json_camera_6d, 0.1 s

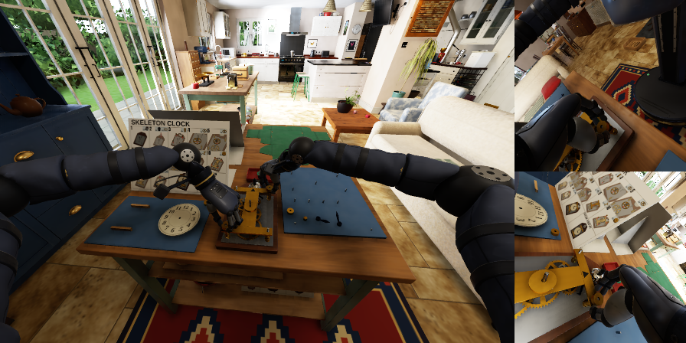R 45 57 630, 1 80 60, -62 -46 63, 28, tips 15 25 125, 23 69 125, 6 68 125, -10 41 65, -22 40 59. L -93 155 502, -1 80 60, -90 -26 34, 16, tips 16 -31 124, 24 -62 125, 5 -63 125, -10 -41 57, -22 -41 52. Base. Camera 509, 0 -80 -60
{"right": {"position": [0.045, 0.057, 0.630], "rotation": [-0.783, 0.380, -0.493, -0.622, -0.465, 0.630], "gripper": 0.028, "thumb": [0.015, 0.025, 0.125], "index": [0.023, 0.069, 0.125], "middle": [0.006, 0.068, 0.125], "ring": [-0.010, 0.041, 0.065], "little": [-0.022, 0.040, 0.059]}, "left": {"position": [-0.093, 0.155, 0.502], "rotation": [-0.427, 0.536, -0.728, -0.904, -0.260, 0.340], "gripper": 0.016, "thumb": [0.016, -0.031, 0.124], "index": [0.024, -0.062, 0.125], "middle": [0.005, -0.063, 0.125], "ring": [-0.010, -0.041, 0.057], "little": [-0.022, -0.041, 0.052]}, "base": [0.000, 0.000, 0.000]}

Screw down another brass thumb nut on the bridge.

{"right": {"position": [0.045, 0.057, 0.631], "rotation": [-0.524, 0.508, -0.684, -0.852, -0.308, 0.424], "gripper": 0.029, "thumb": [0.015, 0.025, 0.125], "index": [0.023, 0.069, 0.125], "middle": [0.006, 0.068, 0.125], "ring": [-0.010, 0.040, 0.066], "little": [-0.022, 0.040, 0.059]}, "left": {"position": [-0.092, 0.155, 0.503], "rotation": [-0.706, 0.417, -0.572, -0.708, -0.424, 0.565], "gripper": 0.001, "thumb": [0.016, -0.048, 0.119], "index": [0.023, -0.054, 0.122], "middle": [0.005, -0.055, 0.122], "ring": [-0.010, -0.042, 0.056], "little": [-0.022, -0.041, 0.051]}, "base": [0.000, 0.000, 0.000]}
